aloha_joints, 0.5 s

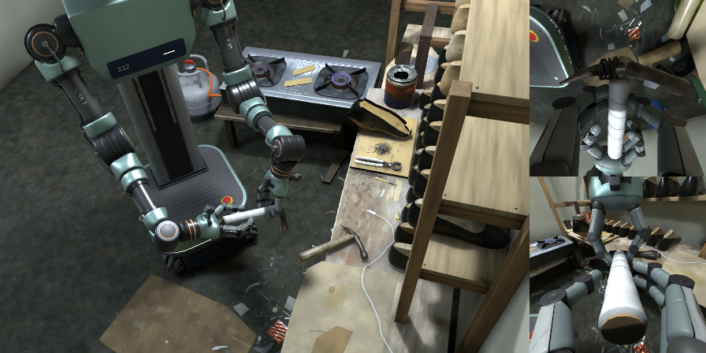R joints 26 -10 45 69 -79 -16, 527 82 171, -1 97 -26, 100 0 0, 43, tips 0 -31 145, 12 29 146, -12 29 146. L joints 21 0 82 -157 102 5, 529 154 159, 0 -37 -93, 100 0 0, 21, tips 0 20 145, 12 -17 146, -12 -18 146. Torso joints 527. Camera 1352 -122 1281, -63 22 -75, 43 90 -10
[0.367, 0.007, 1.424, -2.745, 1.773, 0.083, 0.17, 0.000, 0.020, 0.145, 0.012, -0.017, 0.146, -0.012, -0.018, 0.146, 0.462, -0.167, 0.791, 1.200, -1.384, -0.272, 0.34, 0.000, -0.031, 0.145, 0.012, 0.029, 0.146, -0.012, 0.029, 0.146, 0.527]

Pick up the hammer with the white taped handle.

[0.365, 0.008, 1.429, -2.744, 1.775, 0.083, 0.05, 0.000, -0.002, 0.135, 0.012, 0.000, 0.139, -0.012, 0.000, 0.139, 0.487, -0.196, 0.724, 1.188, -1.342, -0.303, 0.35, 0.000, -0.031, 0.145, 0.012, 0.030, 0.146, -0.012, 0.030, 0.146, 0.528]
